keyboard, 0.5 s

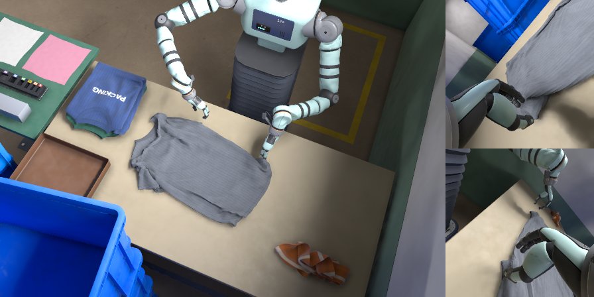R -20 1793 1149, 1 100 0, 80 -1 -60, 43, tips 13 12 104, 18 67 105, 3 67 105. L 279 1792 948, 1 100 0, 42 -1 91, 28, tips 13 -19 105, 18 -60 105, 3 -60 105. Base. Camera 2671, 4 88 47, 100 -5 0

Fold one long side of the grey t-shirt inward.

R> d3 f49 s10 q10 L> a12 f47 s8 q2
